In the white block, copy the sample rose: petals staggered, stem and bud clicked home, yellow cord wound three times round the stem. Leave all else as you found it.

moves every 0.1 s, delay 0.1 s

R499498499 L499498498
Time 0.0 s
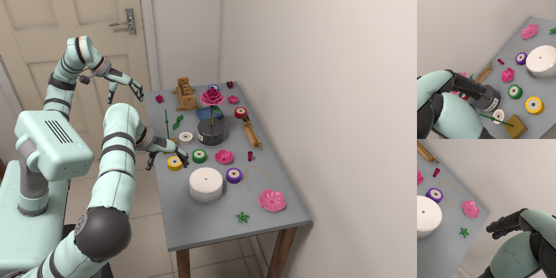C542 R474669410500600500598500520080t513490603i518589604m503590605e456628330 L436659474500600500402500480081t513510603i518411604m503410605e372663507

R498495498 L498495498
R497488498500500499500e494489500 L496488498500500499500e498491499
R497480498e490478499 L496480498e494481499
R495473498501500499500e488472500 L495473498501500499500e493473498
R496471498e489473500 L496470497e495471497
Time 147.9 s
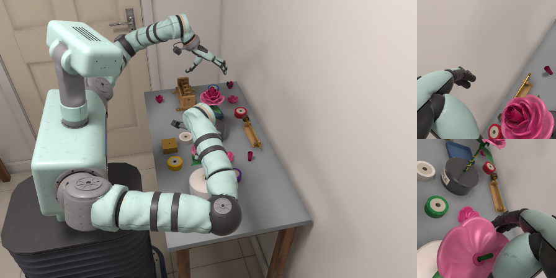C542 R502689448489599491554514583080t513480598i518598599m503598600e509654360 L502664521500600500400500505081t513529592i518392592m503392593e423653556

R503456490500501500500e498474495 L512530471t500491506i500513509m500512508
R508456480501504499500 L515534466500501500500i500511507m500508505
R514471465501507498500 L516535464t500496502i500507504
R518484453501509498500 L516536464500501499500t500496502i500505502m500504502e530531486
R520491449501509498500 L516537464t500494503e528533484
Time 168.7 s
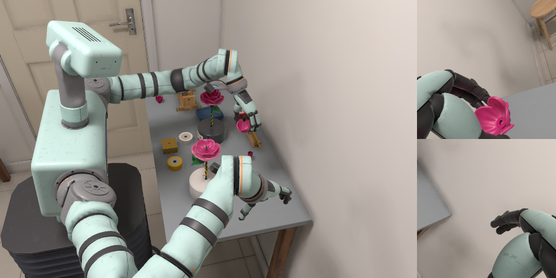C542 R535663370500600500589500546080t513480598i518598599m503598600e470638303 L531665449500600500430500571040t512488604i518435606m504436605e477664512

Lt501499500
L498499501500501500500i499501499
Lt500499500
L499498501500500500500i500501500m499500500 B496500500
L499498501 B483500500
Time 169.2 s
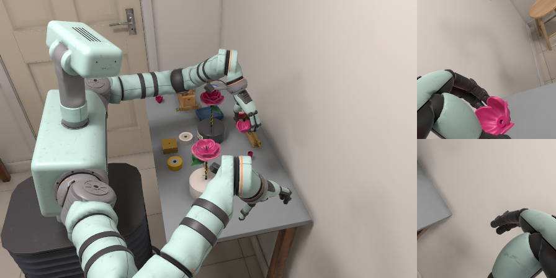C542 R535663370500600500589500546080t513480598i518598599m503598600e469638302 L531666449500600500430500572040t513489604i517434605m503437605e476664512

B468499501
Lm501500500 B458499501
B457499501
B465499501
B480500501
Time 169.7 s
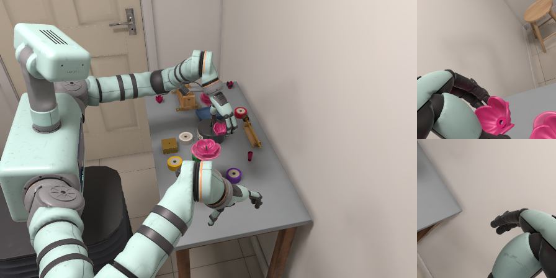C542 R513662364502600500589499546080t513480598i518598599m503598600e450638298 L508664444501600501430501571041t513489604i518434606m504436605e457663507

hold
hold
hold
Lt500499500
hold
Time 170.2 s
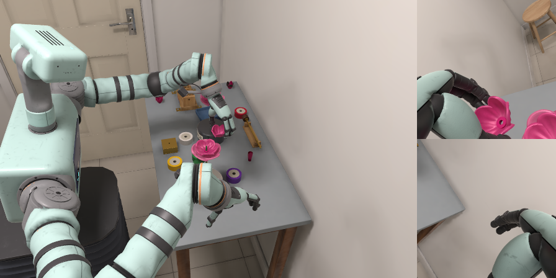C542 R516664365500600500589500546080t513480598i518598599m503598600e449638298 L511666445500600500430500571041t513489604i518434606m504436605e456664507

hold
hold
hold
hold
hold
